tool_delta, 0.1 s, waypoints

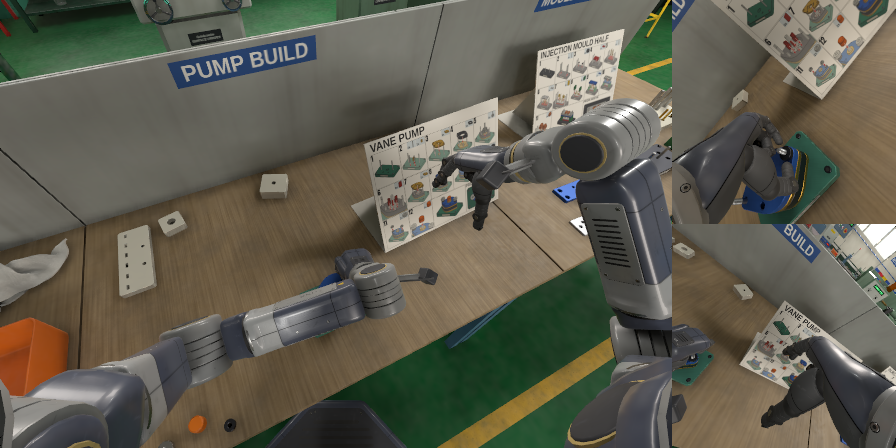R 220 405 355, 0 100 0, -39 0 92, 95, tips 15 -8 124, 23 102 125, 6 102 125, -10 40 66, -21 39 59. L 51 632 307, -5 100 0, 17 1 -98, 18, tips 17 -24 106, 17 -70 108, 6 -44 74, -10 -40 66, -21 -39 59. Base. Head 0 53. Camera 706, 0 80 60, 100 0 0

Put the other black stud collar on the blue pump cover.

R500500500500500500500t501500500i500499500m500499500r500501499l500500500 L498499465500500500499t500500500i500500500m500500500r500500500l500500500 B500500500 E502499
